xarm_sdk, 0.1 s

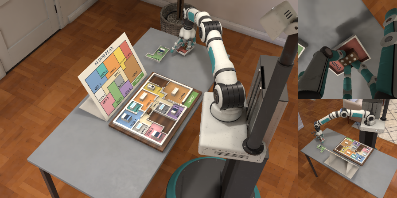R 293 -685 36, 0 0 -100, -86 52 0, 21, tips 0 -20 146, 105 -34 136, 10 15 146, -10 15 146, -106 -34 135. Base. Camera 238 1097 1505, 11 -66 -75, -99 -17 0
arm.set_servo_cartesian([292.7, -685.3, 36.0, 180.0, 0.1, -121.1])
arm.set_gripper_position(112)
arm.move_thumb(0.0, -19.8, 146.1)
arm.move_index(105.2, -34.1, 135.9)
arm.move_middle(9.7, 14.7, 146.2)
arm.move_ring(-10.3, 14.7, 146.4)
arm.move_little(-105.6, -34.1, 135.1)
base.move(0.0, 0.0, 0.0)

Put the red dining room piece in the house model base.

arm.set_servo_cartesian([296.9, -676.8, 61.5, 179.9, 0.2, -118.3])
arm.set_gripper_position(32)
arm.move_thumb(0.0, -10.2, 141.4)
arm.move_index(99.1, -32.1, 140.4)
arm.move_middle(6.6, 7.3, 142.4)
arm.move_ring(-6.8, 7.9, 143.0)
arm.move_little(-99.6, -32.1, 139.1)
base.move(0.1, 0.2, 0.0)
